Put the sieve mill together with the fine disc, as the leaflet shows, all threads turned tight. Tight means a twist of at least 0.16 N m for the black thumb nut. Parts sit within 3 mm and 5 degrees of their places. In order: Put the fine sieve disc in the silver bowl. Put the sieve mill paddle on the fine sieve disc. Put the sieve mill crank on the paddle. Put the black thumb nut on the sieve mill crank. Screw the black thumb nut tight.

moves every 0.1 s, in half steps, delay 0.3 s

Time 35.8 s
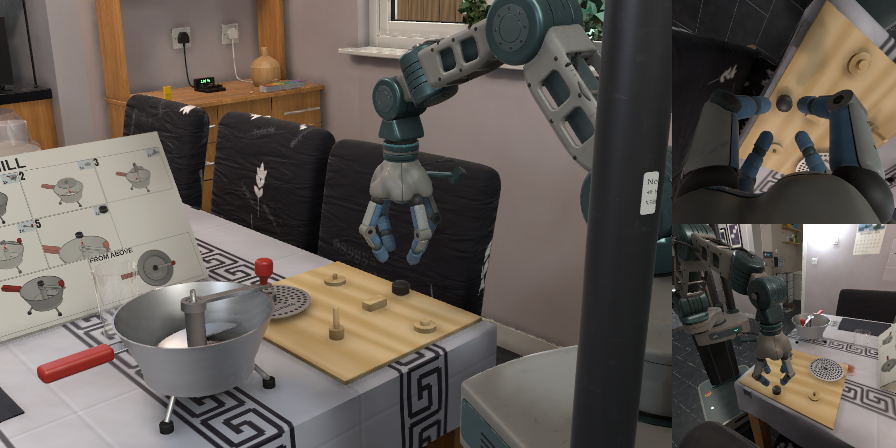C519 R527617562500600500412500453054t500464657i537500657m500536657r464500657e567521510

R500536500
R502556499i496500500m500496500r504500500
R500566500t500501500
R499558498t500508497i487500495m500487495r513500495
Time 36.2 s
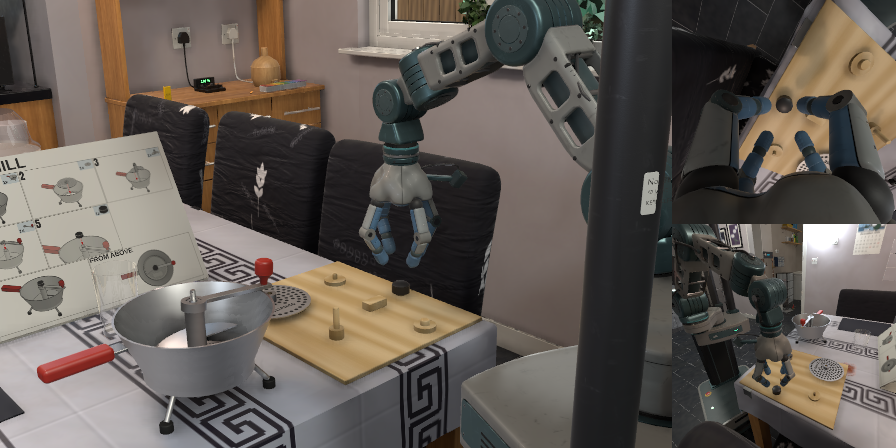C519 R527619562500600500411500453050t500465657i535500657m500535657r466500657e566522510

R499540498t500503499i495500498m500495498r505500498
R500518500t500510497i485500494m500485494r515500494
R500506500t500498501i501500501m500501501r499500501
Rt500504499i492500498m500492498r508500498
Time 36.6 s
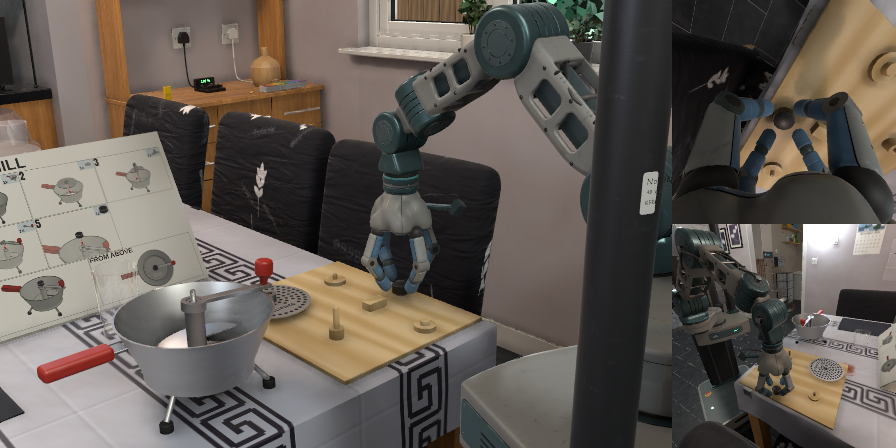C519 R527631562500600500411500453037t500471656i528500655m500527655r473500655e564526514

Rt500494503i507500504m500508504r492500504
Rt500496502i508500504m500509504r491500504
Ri510500504m500511504r490500504
Rt500504500i503500501m500503501r497500501
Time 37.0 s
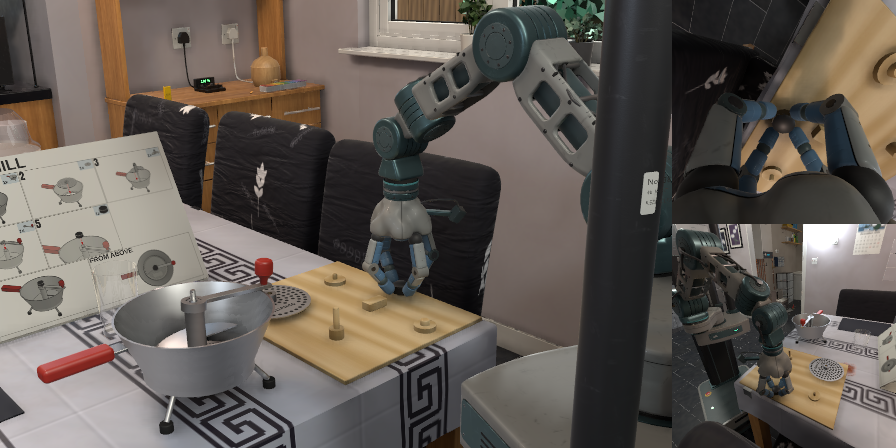C519 R527633562500600500411500453030t500474655i524500655m500523654r477500655e563527514

Ri499500500m500499500r501500500
Rt500504500
Rt500504500i498500499
Rt500504500
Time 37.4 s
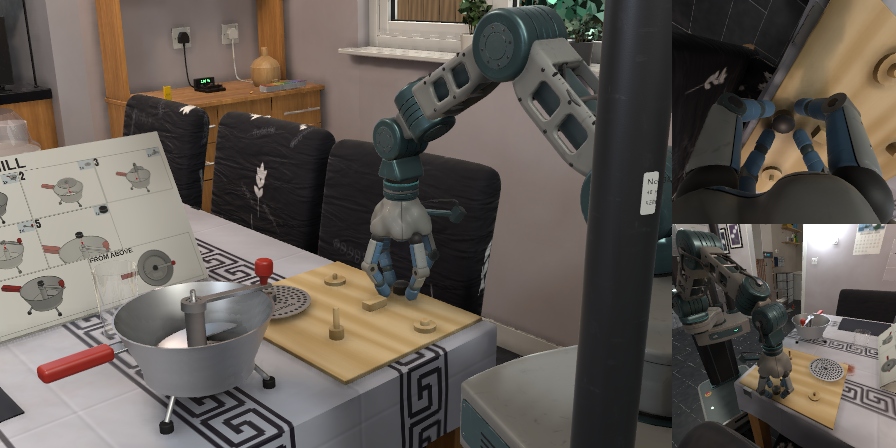C519 R527633562500600500411500453041t500472657i532500658m500532658r468500658e563527514

Rt500504500
Rt500504501
Rt500504500
Rt500505500
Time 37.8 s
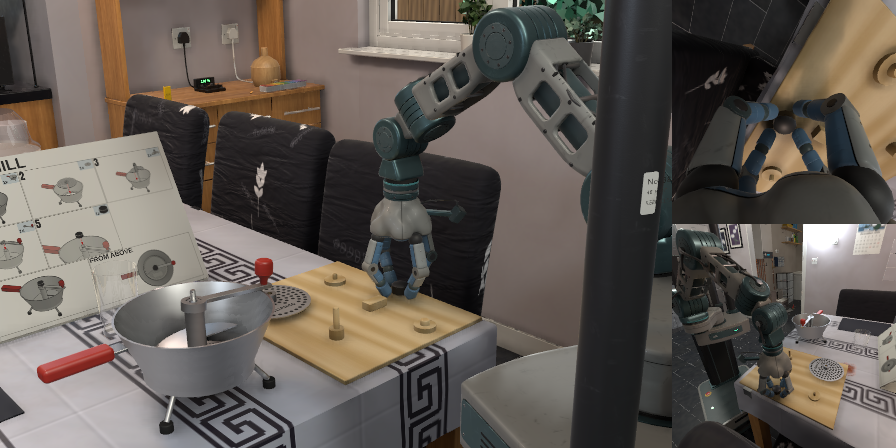C519 R527633562500600500411500453034t500477657i529500657m500530658r470500658e563527514

Rt500506500
Rt500501500i499500500m500498499r502500499
Rt500507496i487500495m500485494r514500494
Rt500514491i475500489m500472487r526500488
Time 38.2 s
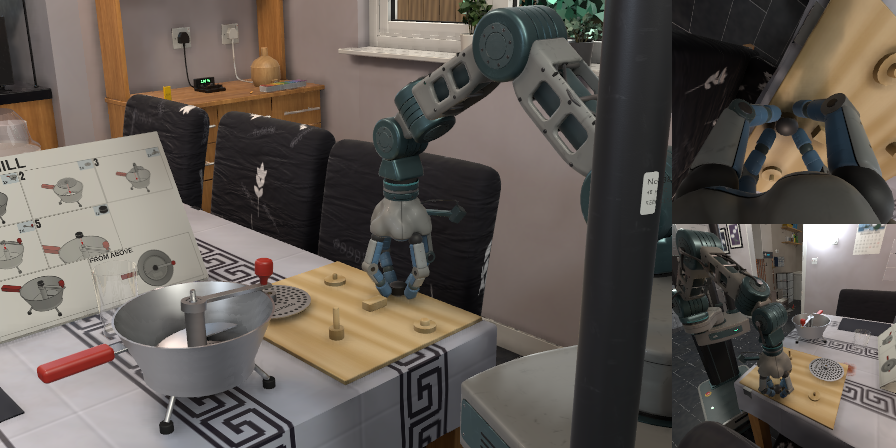C519 R527633562500600500411500453029t500482658i529500657m500530658r470500658e563527514

Rt500520487i469500483m500466481r531500482
R500490500i475500486r525500486
R500472500t500518489
R500444500m500467482
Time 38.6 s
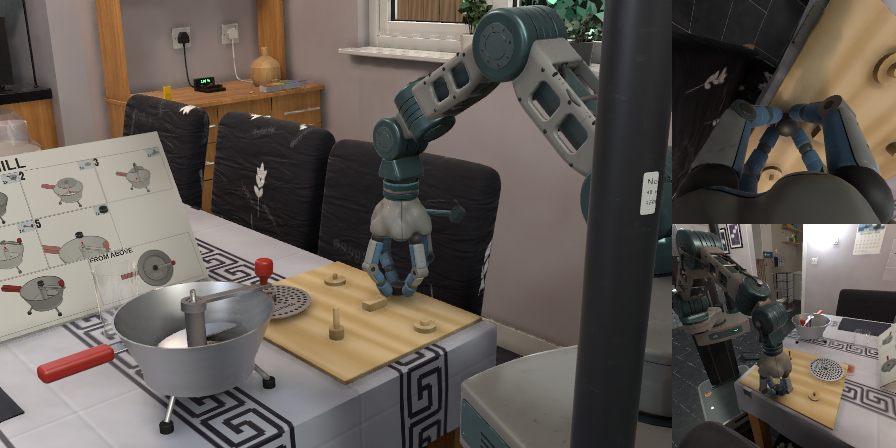C519 R527633562500600500411500453025t500484656i522500655m500528657r478500655e563527514

R500416500t500517490
R498396496500496500500
R494386492499490498500
R482386482499478498500
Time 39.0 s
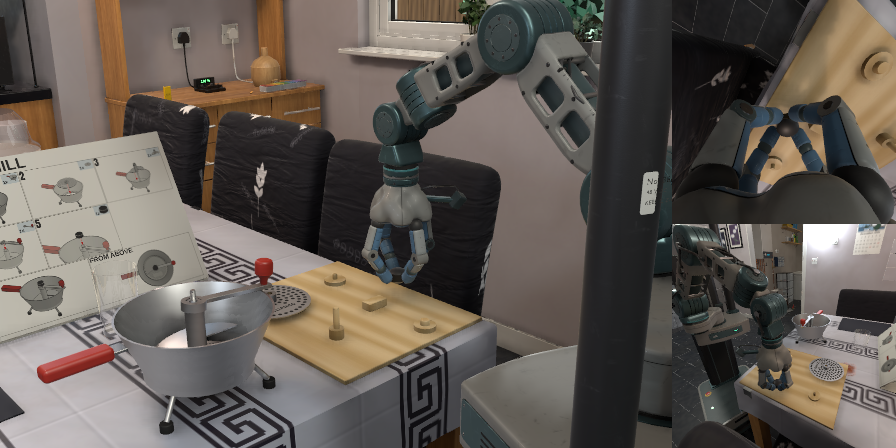C519 R527627562500600500411500454024t500485656i522500655m500528657r479500654e564524512

R466392468499460498500
R453406450498444501500
R438426433498434501500
R426448423499430498500
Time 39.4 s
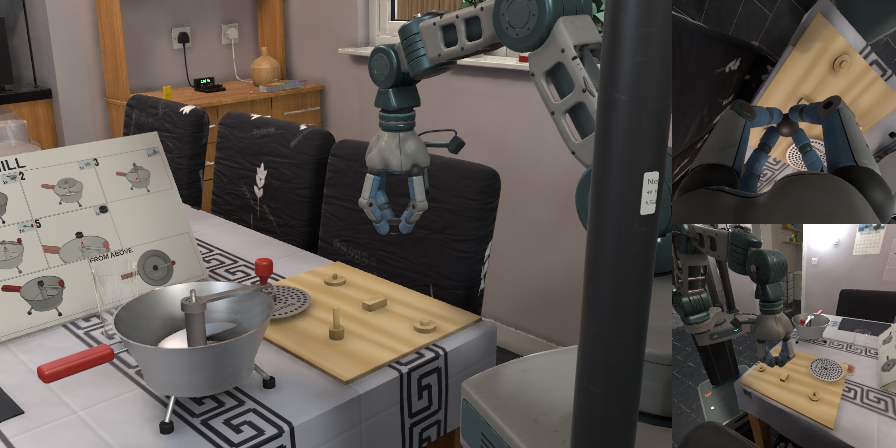C519 R525604560500600501415500447024t500485656i522500655m500528657r479500654e568517505

R418470416499424498500
R416486412500422500500
R418494411500420500500
R418498411500420500500e460510478
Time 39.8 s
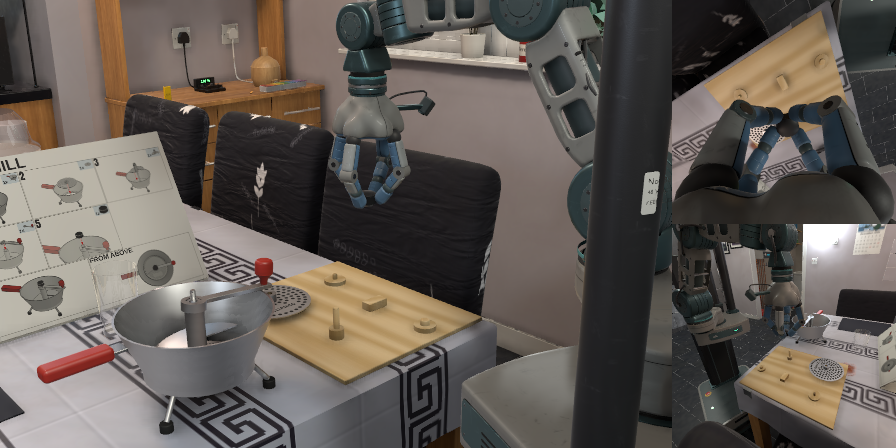C519 R511586545500600500454500411024t500485656i522500655m500528657r479500654e565513498

R416500412498420501500
R419502413498422501500i476501486m500467481r524501486
R416500412500422500500i476501486r524501487
R415500410500426500500i476501486r524501487
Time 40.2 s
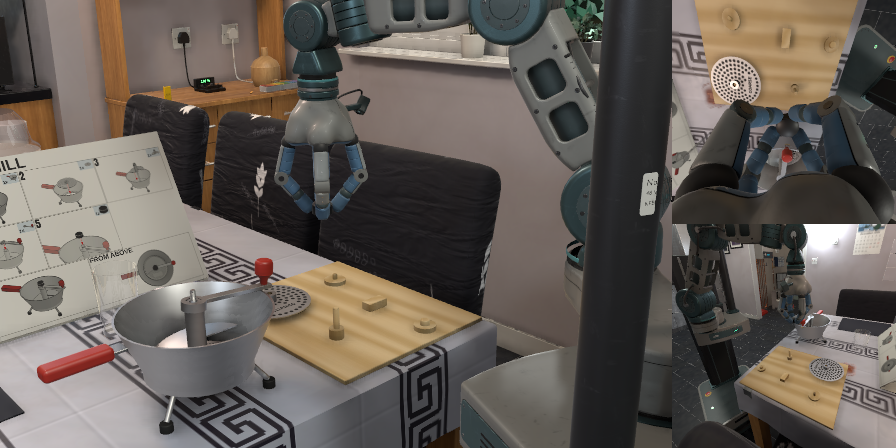C519 R493585526500600500512500401024t500485656i522500655m500528657r479500654e557513492

R418500411500432500500i476502486r524502486
R418500411498440501500t500516491i476502486r524502486
R416500412498448501500i476502486r524502486
R425504421501462502500i476502486r524502486
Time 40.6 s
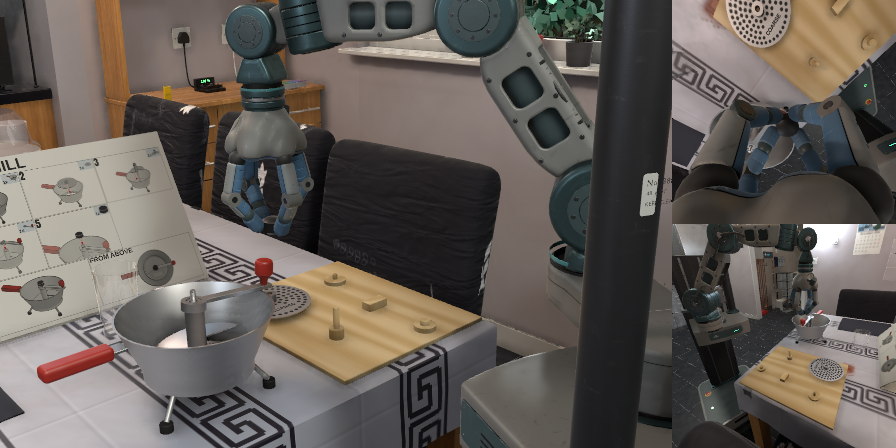C519 R475585507500600500563500422024t500485656i522500655m500528657r479500655e545515486

R438508435501482502500i476502486m500466481r524502486
R456510452i476502486r524502486
R473514473i476502486r524502486
R487512487i476502486r524502486
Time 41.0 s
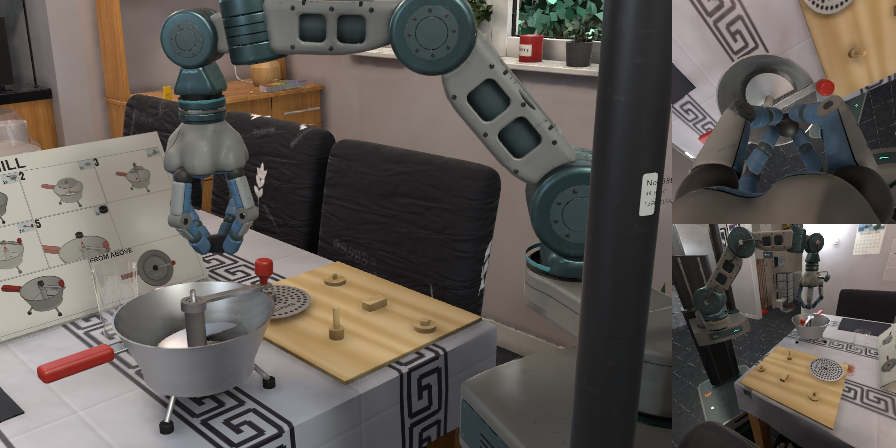C519 R458586490500600500585500448024t500485656i522500655m500528657r479500655e530519479

Ri476502486r524502486
R499500498i476502486r524502486
Ri476502486r524502486
Ri476502486r524502486
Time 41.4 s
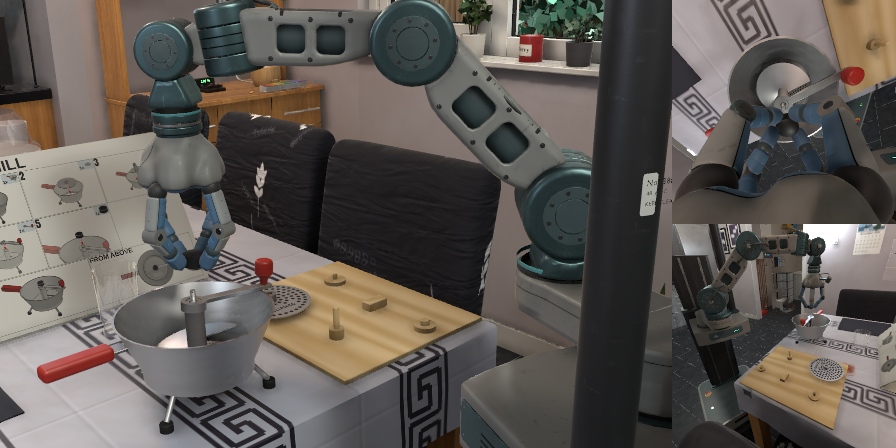C519 R453588484500600500585500448024t500485656i522500655m500528657r479500655e524522476

R501502502i476502486r524502486
R499514503i476503486r524503486
R498528501i476503486r524503486
R498536501i476503486r524503486
R498536501i476503486r524503486
R498528501i476503486r524503486
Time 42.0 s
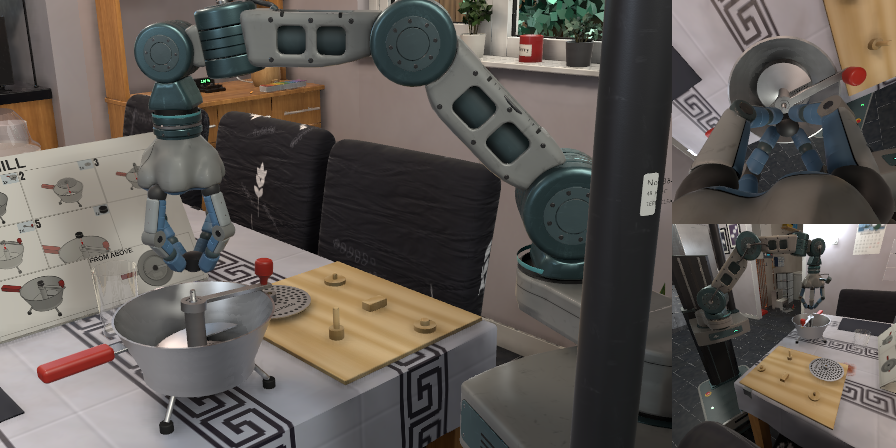C519 R452590484500600500585500448024t500485656i522500655m500528657r479500655e524522476

R500518500i476503486r524503486
R503516501i476503486r524503486
R503522501i476503486r524503486
Ri477503486r524503486
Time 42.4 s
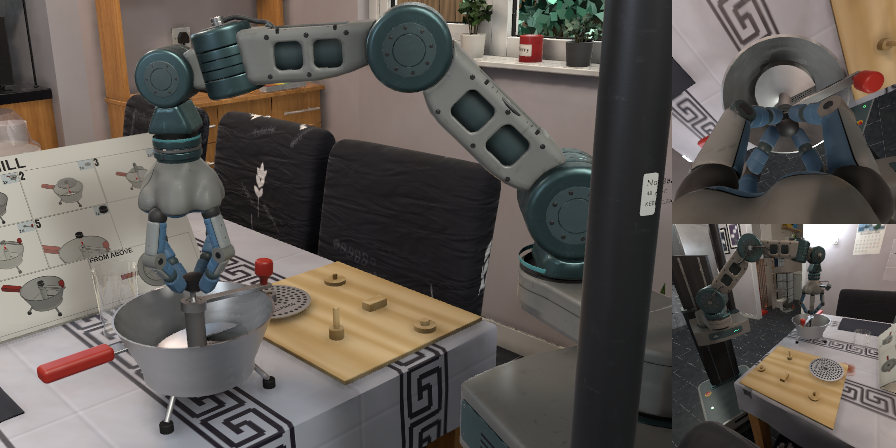C519 R452596484500600500585500448024t500485656i521500655m500528657r479500655e523524477

Rt500517490i476500486m500467482
hold
hold
R503514501
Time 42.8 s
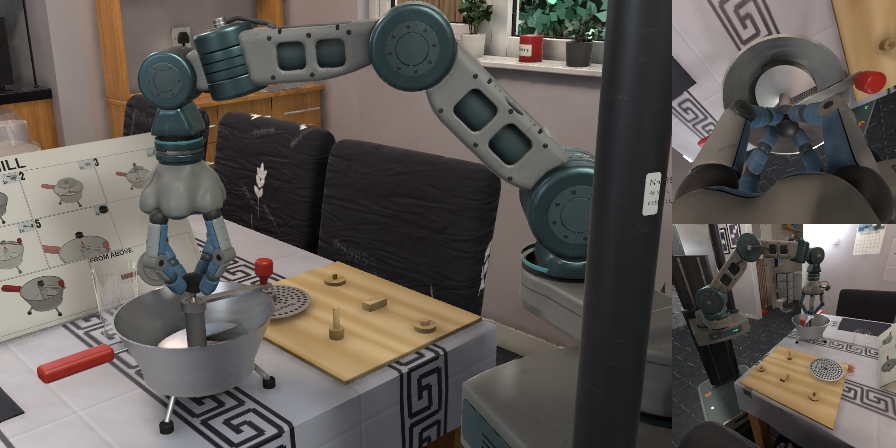C519 R452597484499600500585501448024t500485655i521500655m500528657r479500654e524523477

R503506501
R503500501
R501494502
R499490503
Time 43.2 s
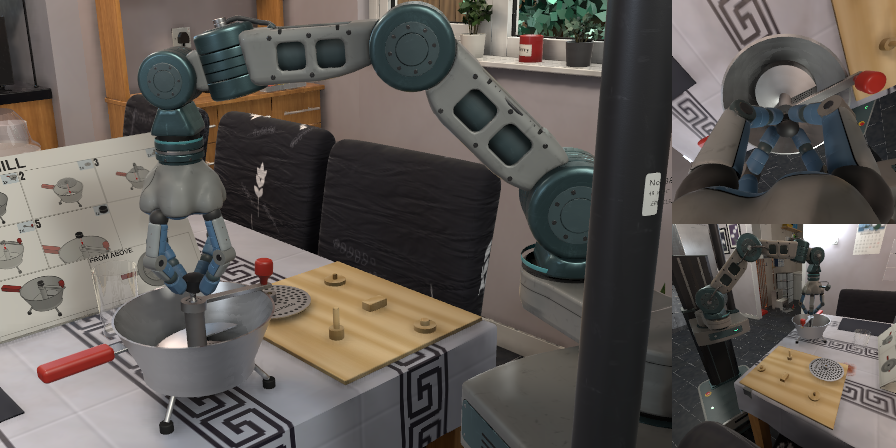C519 R452597484499600500585501448024t500485655i521500654m500528657r479500654e524523477

R496488502
R496492502
R495496503
hold
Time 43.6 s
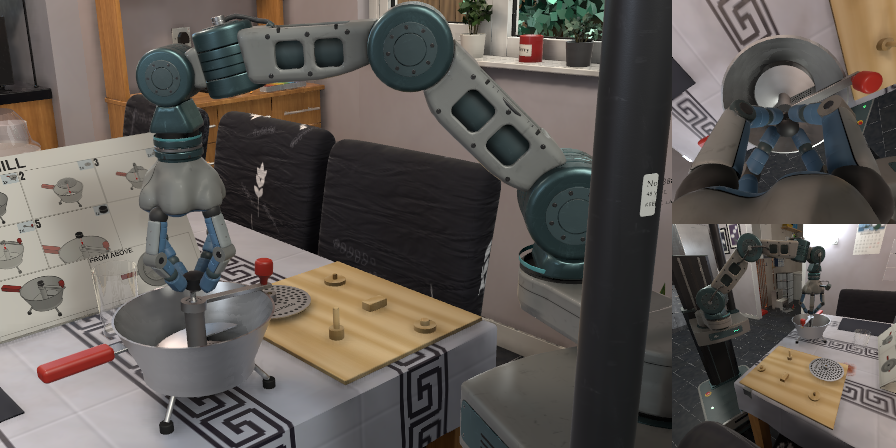C519 R452596485500600500585500448024t500485655i521500654m500528657r479500654e524523477

hold
hold
R501506502
R501512502
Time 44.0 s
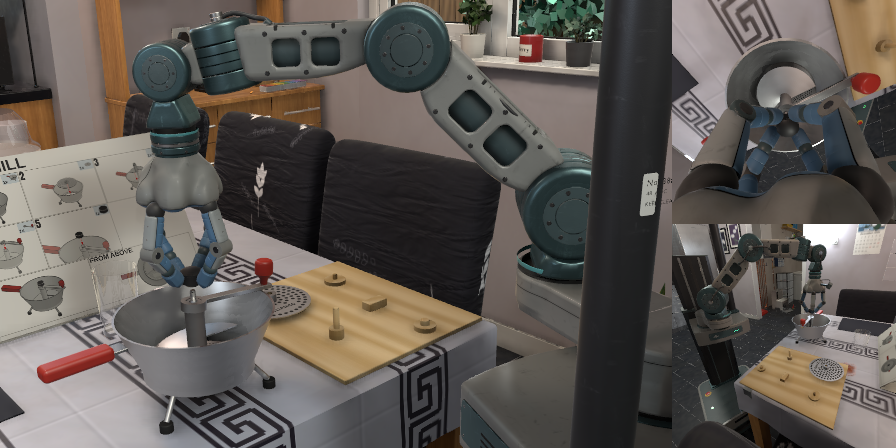C519 R451595485500600500585500448024t500485655i521500654m500528657r479500654e523524477

R500514500
R500512500
R500512500
R500516500
